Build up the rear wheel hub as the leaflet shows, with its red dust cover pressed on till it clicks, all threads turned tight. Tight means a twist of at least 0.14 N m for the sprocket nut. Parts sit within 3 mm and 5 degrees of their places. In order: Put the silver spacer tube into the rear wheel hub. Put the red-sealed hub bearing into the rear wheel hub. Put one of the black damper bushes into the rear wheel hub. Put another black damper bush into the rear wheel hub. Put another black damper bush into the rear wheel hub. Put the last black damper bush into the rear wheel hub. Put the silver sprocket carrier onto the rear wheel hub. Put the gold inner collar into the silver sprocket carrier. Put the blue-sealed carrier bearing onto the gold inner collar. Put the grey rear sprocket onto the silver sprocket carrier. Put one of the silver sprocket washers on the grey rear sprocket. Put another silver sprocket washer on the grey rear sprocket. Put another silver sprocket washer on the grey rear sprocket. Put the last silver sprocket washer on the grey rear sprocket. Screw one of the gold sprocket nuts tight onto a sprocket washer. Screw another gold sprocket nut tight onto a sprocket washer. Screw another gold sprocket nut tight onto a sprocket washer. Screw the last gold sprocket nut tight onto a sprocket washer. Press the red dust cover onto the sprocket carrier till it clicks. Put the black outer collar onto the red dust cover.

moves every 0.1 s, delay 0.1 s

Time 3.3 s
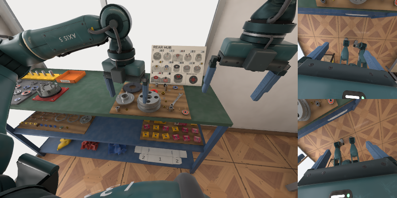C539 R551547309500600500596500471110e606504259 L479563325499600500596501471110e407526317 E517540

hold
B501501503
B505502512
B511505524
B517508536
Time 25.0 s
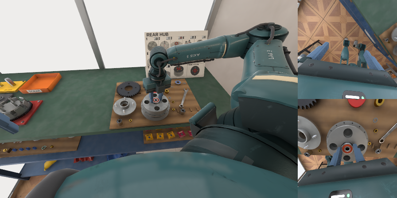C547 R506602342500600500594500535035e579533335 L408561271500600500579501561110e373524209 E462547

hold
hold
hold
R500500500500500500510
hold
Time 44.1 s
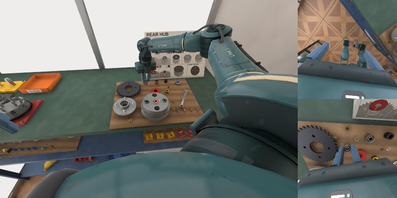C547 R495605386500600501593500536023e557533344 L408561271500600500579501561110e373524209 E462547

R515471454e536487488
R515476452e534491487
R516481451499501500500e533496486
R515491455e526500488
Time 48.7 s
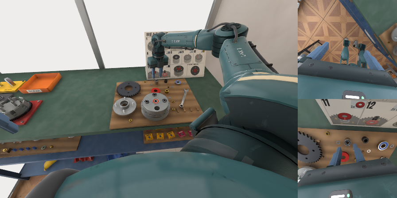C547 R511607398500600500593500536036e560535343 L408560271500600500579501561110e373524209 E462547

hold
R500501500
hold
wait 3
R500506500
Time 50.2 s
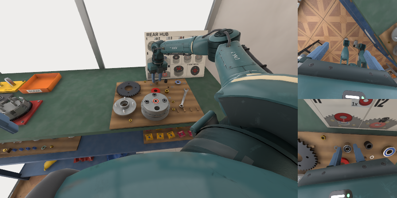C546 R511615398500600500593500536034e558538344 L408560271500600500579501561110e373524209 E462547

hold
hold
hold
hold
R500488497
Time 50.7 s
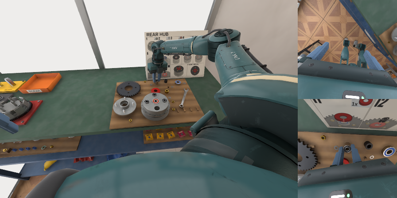C547 R511615398500600500593500536024e558538344 L408560271500600500579501561110e373524209 E462547

R500476492
R499468478
R499468464
R498470454e529487488
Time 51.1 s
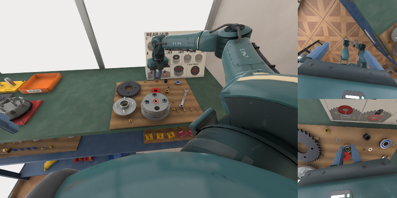C547 R511603389500600501593500536024e567533341 L408560271500600499579501561110e373524209 E462547

R497475450e526490488
R497480447e524494488
R497484447e521498489
R498487445e518500490
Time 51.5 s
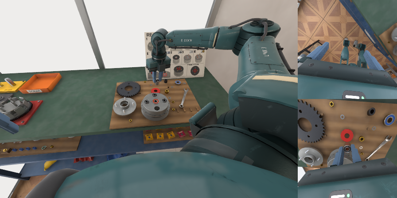C547 R509594368500600501593500536024e577531336 L408561271500600499579501561110e373524209 E462547

R497489445e513499492
R497492445499501500500
R497496445
R497503447
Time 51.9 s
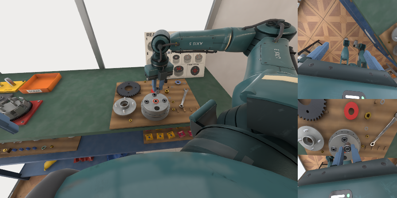C547 R508591345500600501594500535024e582531333 L408561271500600499579501561110e373524209 E462547

R498510453
R499514470
R499514486
R500509497
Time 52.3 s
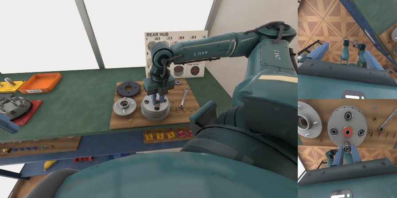C546 R507596332500600501594500535024e582532333 L408561271500600500579501561110e373524209 E462547

hold
R500500500
hold
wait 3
R500504500
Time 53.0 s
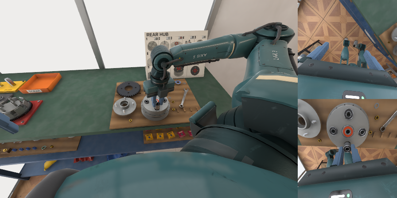C547 R507597331500600500594500535024e582532333 L408561271500600500579501561110e373524209 E462547

R500509500
R500512500
R500513500
R500509500
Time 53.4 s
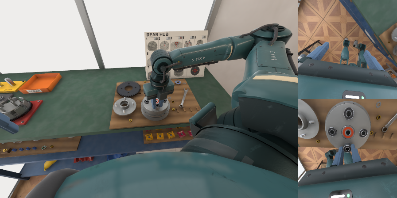C547 R507601332500600501594500535024e581534334 L408561271500600500579501561110e373524209 E462547

R500505500
hold
hold
hold
R500500500500500500510
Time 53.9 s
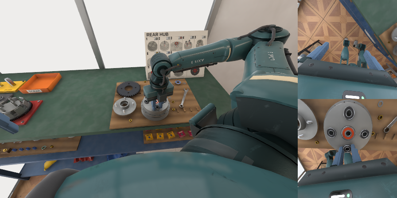C547 R507602332500600500594500535024e581534334 L408561271500600500579501561110e373524209 E462547

hold
hold
hold
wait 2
R497494501500499500500
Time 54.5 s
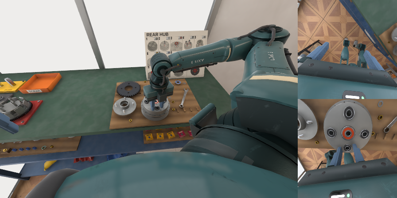C547 R507602332500600500594500535034e581534334 L408561271500600500579501561110e373524209 E462547

R492489502500498500529
R477489507500495500500e476487512
R463492512500491500500
R453495515500490500500
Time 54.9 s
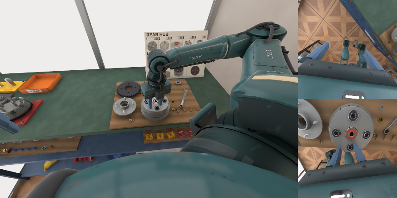C546 R500599334500600501592500540048e571530339 L408561271499600500579501561110e373524209 E462547

R451498514500490500500
R450501514500489500500
R451503515500489501500e452497509
R454506514500490501500e455499506
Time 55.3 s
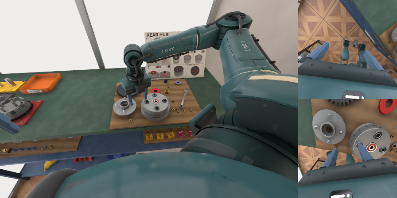C546 R480598340501600500584499554063e550527345 L408561271499600500579501561110e373524209 E462547

R461508512500491500500e460501503
R476510507500494500500
R490511503
R499507501
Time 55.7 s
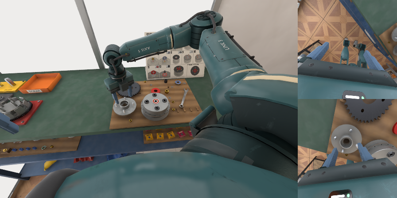C547 R466601344501600500578500563063e539528346 L408561271500600499579501561110e373524209 E462547

hold
hold
hold
hold
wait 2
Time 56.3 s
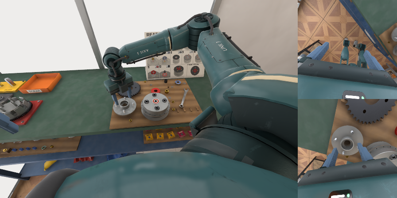C547 R466603344500600500578500563063e538529346 L408561271500600500579501561110e373524209 E462547

R500507500
R500514500
R500520500
R500519500
R500514500
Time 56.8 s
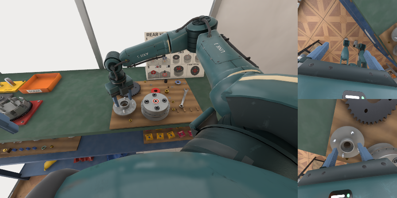C547 R466609344500600500578500563063e537532346 L408561271500600500579501561110e373524209 E462547

R500507500
hold
hold
R500500499500500500460
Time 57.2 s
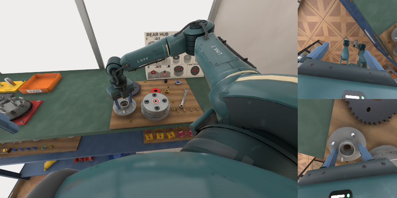C546 R466611344500600500578500563063e537533346 L408561271500600500579501561110e373524209 E462547

R500500500500500500460
R500500500500500500460
R500500500500500500460
R500500500500500500490
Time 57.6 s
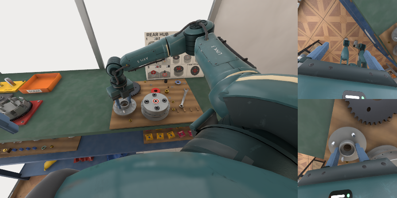C547 R466611344500600500578500563049e537533346 L408561271500600500579501561110e373524209 E462547

R500500500500500500490
R500500500500500500490
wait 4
R500490500
R501478500
R503462500
R509451500
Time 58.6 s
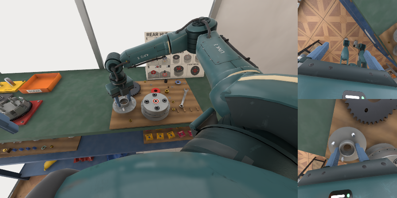C547 R467604344500600500578500563049e539530346 L408561271500600499579501561110e373524208 E462547

R519449500e525476495
R530456499500499500500
R541468498
R549480498
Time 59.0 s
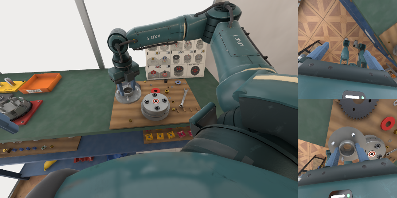C547 R479585344500600500577500563049e553522343 L408561271500600500579501561110e373524209 E462547

R552495498
R551505498
R547513498
R539517499
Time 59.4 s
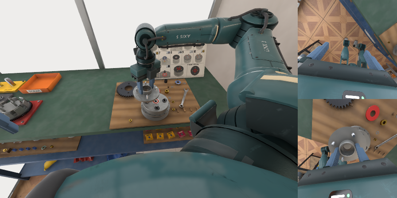C547 R500586343500600500577500563049e574528337 L408561271500600500579501561110e373524208 E462547

R524516499
R509511499
R501506500
hold
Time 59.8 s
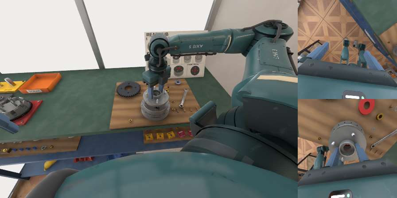C547 R506592342500600500577500563049e580531334 L408561271500600500579501561110e373524208 E462547

R500499500
hold
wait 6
R501499499
hold
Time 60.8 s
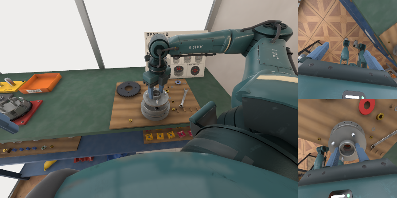C547 R506592342500600500577500563049e580531334 L408561271500600500579501561110e373524209 E462547

hold
hold
R500503500
R500507500
R500512500
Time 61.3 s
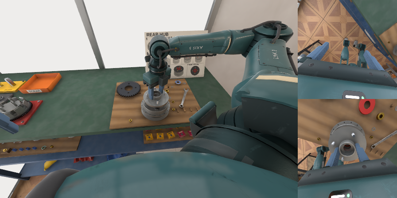C547 R506594342500600500578500563049e580532334 L408561271500600500579501561110e373524209 E462547

R500513499
R500509500
hold
R500500500
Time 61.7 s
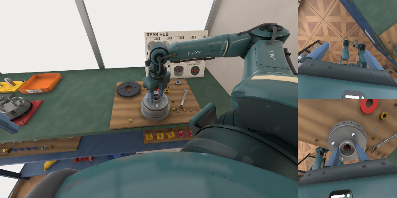C547 R506598342500600500578500563049e580533334 L408561271500600500579501561110e373524208 E462547

hold
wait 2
R500500500500500500511
hold
hold
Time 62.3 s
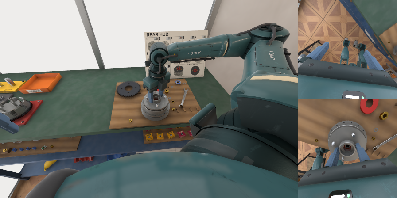C546 R506598342500600500578500563060e580533334 L408561271500600500579501561110e373524209 E462547

hold
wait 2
R501491501500501500500e503494498
R503483505500502500474
R511480519500505500500
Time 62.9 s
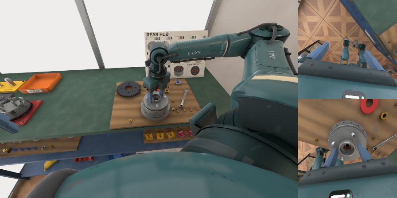C547 R507595343500600500578500562060e581531334 L408560271500600499579501561110e373524209 E462547

R519484534500508500500
R525493543500509500500
R526502546500509500500
R526512546500510500500
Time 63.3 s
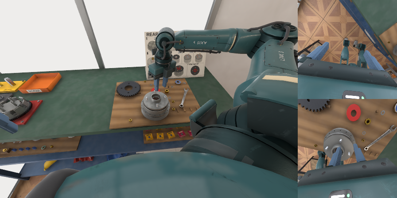C546 R515590357500600500584500554034e585533331 L408560271500600500579501561110e373524209 E462547

R524520544501510500500
R520532537501510499500
R515539527501509499500e493501505
R509536515500507500500e494503505
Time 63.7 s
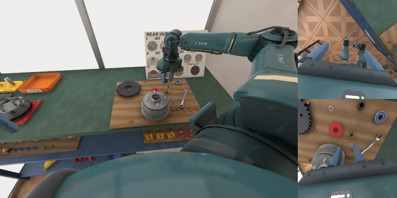C547 R524600374500600500591500541034e584535332 L408560271500600500579501561110e373524209 E462547

R503527506501504500500e496503503
R500515501501502500500
R499505500
hold
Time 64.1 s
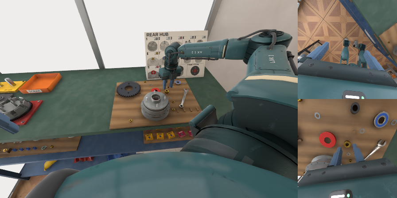C547 R526611376500600500593500535034e583536332 L408561271500600500579501561110e373524209 E462547

hold
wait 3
R500505500
R500511500
R501515500
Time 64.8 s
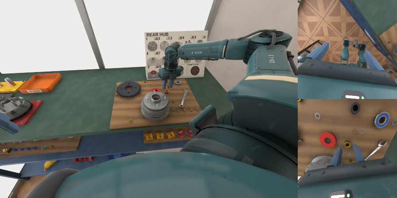C546 R526612376500600500593500536034e583537333 L408561271500600500579501561110e373524209 E462547

R501515499
R500510499
hold
R500501501
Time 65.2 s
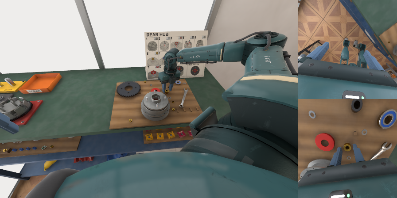C547 R526617376500600500593500536034e582537333 L408561271500600500579501561110e373524209 E462547

R500500501500500500466
R500500500
hold
hold
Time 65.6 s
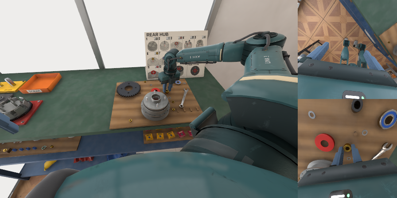C547 R526617376500600500593500536023e582538333 L408561271500600500579501561110e373524209 E462547

hold
hold
R499487498
R497474495
R492462486
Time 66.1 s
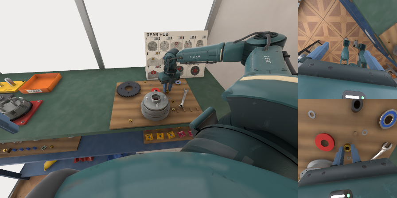C547 R526614376500600500593500536022e584537332 L408561271500600499579501561110e373524208 E462547

R486457476
R481457467
R479463462
R477468458
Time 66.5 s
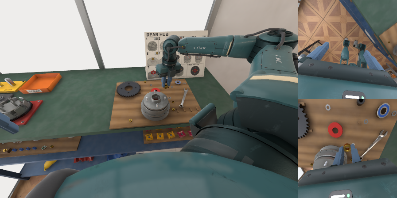C546 R520597365500600501593500536022e586534331 L408561271500600500579501561110e373524209 E462547

R475473456e493489504
R476484457e489488506
R478495461
R485507474
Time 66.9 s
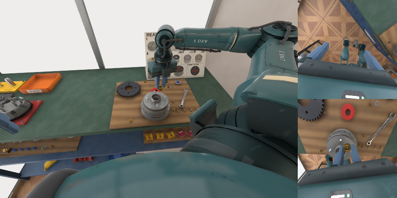C546 R509587347500600501593499536022e582530333 L408561271500600499579501561110e373524209 E462547

R493513488
R498511497499501501500
hold
hold
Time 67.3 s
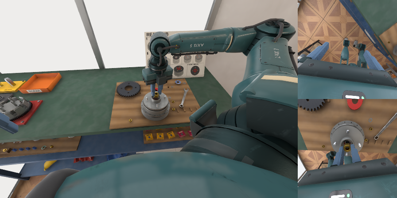C547 R506591342500600500594500535022e581531334 L408560271500600500579501561110e373524209 E462547

hold
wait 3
R500503500
R500507500
R500509500
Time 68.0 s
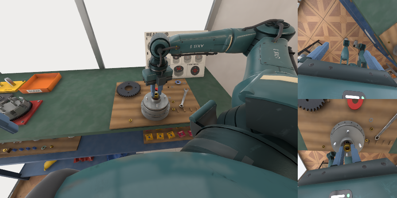C546 R506592342500600500594500535022e581531334 L408560271500600500579501561110e373524209 E462547

R500508500
R500505500
R500503500
hold
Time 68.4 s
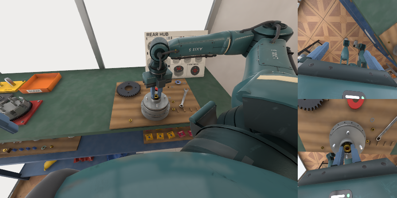C547 R506595342500600500594500535022e580532334 L408560271500600500579501561110e373524209 E462547

hold
hold
R500499500500500500510
R500499500500500500508
R500500500
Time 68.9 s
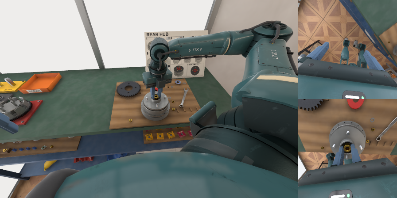C547 R506595342500600500594500535031e580532334 L408560271500600500579501561110e373524209 E462547

hold
hold
hold
R502492502500500500520
R506485508500501500500
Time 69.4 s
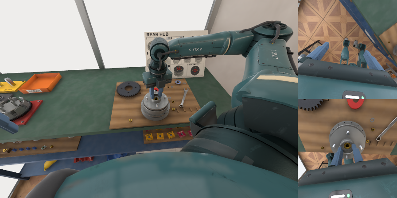C547 R506595342500600500594500535031e581532334 L408560271500600500579501561110e373524209 E462547

R515486522500502500500
R525493535500503500500
R531501542500504500500
R532506544500504499500
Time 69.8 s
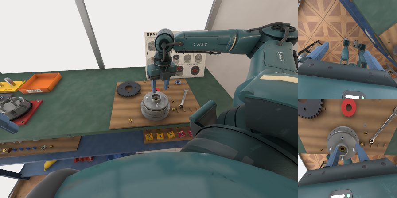C546 R514590353499600500595501532050e587534330 L408560271500600500579501561110e373524209 E462547

R532510543500504499500
R532512544501504500500
R531514543501504500500e501499498
R531516543501504499500
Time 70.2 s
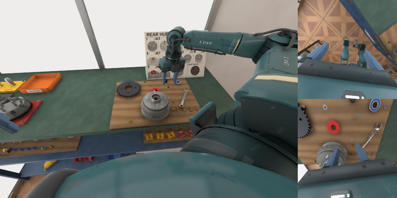C547 R528594371500600500597501526050e589535328 L408560271500600500579501561110e373524209 E462547

R530517542501504500500
R530520542500504500500
R529522541501504500500
R526524537501503499500
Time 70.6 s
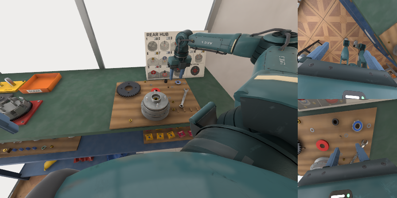C546 R541602389500600499598501520050e585536331 L408561271500600500579501561110e373524209 E462547

R518523525501502499500
R509520514501501500500
R503512505
R500504501500501500500
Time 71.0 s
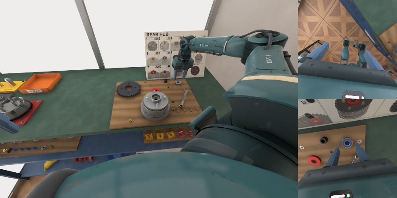C547 R548611398500600500598500518050e582537334 L408561271500600500579501561110e373524209 E462547

hold
hold
hold
hold
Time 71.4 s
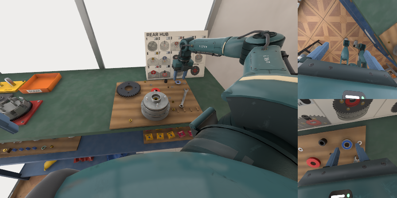C546 R548611398500600500599500517050e581537334 L408561271500600500579501561110e373524209 E462547

hold
R499505500
R499511500
R499515500
R500515500
R500510500
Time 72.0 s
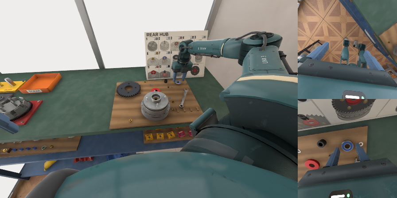C547 R547616398500600500599500517050e580539335 L408561271500600500579501561110e373524209 E462547

R500505500
hold
hold
R500500500500500500460
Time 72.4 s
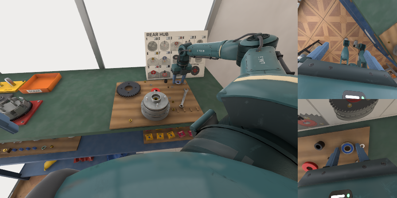C546 R547618398500600500599500517050e580539335 L408561271500600500579501561110e373524209 E462547

R500500500500500500460
R500500500500500500460
R500500500500500500490
R500500500500500500490
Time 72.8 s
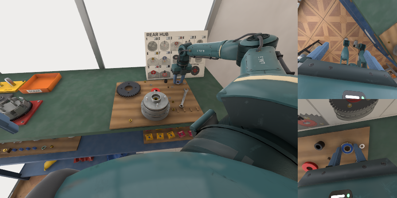C547 R547618398500600500599500517039e580539335 L408561271500600500579501561110e373524209 E462547

R500500500500500500490
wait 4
R498490497
R494480491
R485472479
R476470468
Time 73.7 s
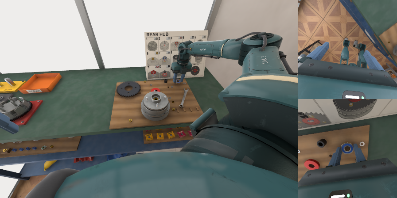C547 R546613395500600500599500517039e583537332 L408561271500600499579501561110e373524209 E462547

R471470462
R470473459
R470476457
R469477456e504495496
